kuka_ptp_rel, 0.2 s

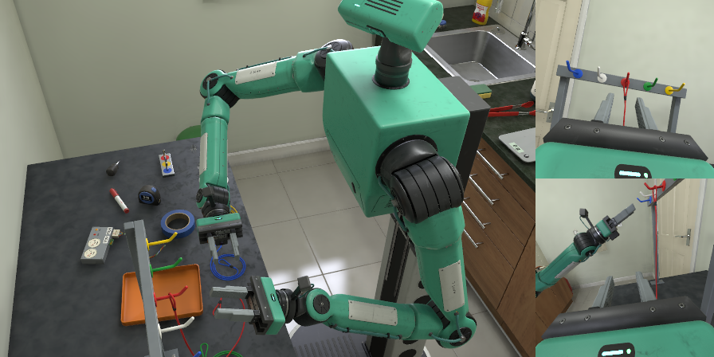R joints 62 37 -101 108 -154 -21 -150, 453 68 312, 2 100 -1, 100 -2 0, 41. L joints -18 9 4 134 129 5 61, 502 301 449, 91 2 40, 2 -100 1, 40. Torso joints 822. Base. Camera 560 942 1309, -18 -74 -65, -97 24 -1

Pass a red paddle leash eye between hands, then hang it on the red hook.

R: PTP_REL {A1 0.04, A2 -0.06, A3 -0.03, A4 -0.11, A5 0.01, A6 -0.05, A7 0.06}
L: PTP_REL {A1 -3.86, A2 -2.84, A3 1.84, A4 1.93, A5 -0.94, A6 -3.45, A7 0.19}
